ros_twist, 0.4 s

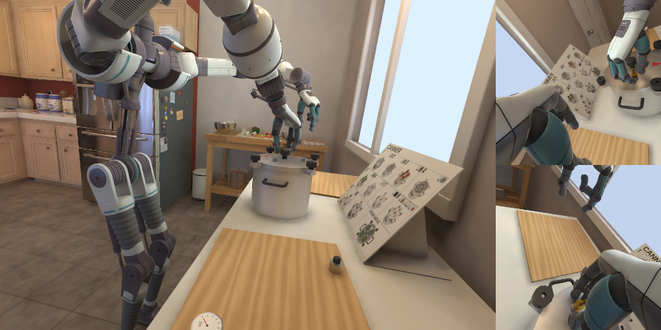R 608 12 1070, -5 -5 -100, 78 62 -7, 20, tips 21 37 153, 33 78 155, 9 78 155. L 691 253 1149, -1 0 -100, -62 78 0, 37, tips 21 -19 154, 21 -97 155, 9 -55 93. Base. Camera 646 -895 1213, -18 96 -24, 98 20 8

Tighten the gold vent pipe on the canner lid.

right_twist: {linear: {x: 0.003, y: -0.001, z: 0.001}, angular: {x: 0.03, y: -0.01, z: 0.89}}
right_gripper: {position: 0.020}
right_thumb: {thumb_x: 0.000, thumb_y: 0.000, thumb_z: 0.000}
right_index: {index_x: 0.000, index_y: 0.000, index_z: 0.000}
right_middle: {middle_x: 0.000, middle_y: 0.000, middle_z: 0.000}
left_twist: {linear: {x: 0.000, y: 0.000, z: 0.000}, angular: {x: 0.00, y: 0.00, z: 0.00}}
left_gripper: {position: 0.036}
left_thumb: {thumb_x: 0.000, thumb_y: 0.000, thumb_z: 0.000}
left_index: {index_x: 0.000, index_y: 0.000, index_z: 0.000}
left_middle: {middle_x: 0.000, middle_y: 0.000, middle_z: 0.000}
cmd_vel: {linear: {x: 0.000, y: 0.000}, angular: {z: 0.000}}
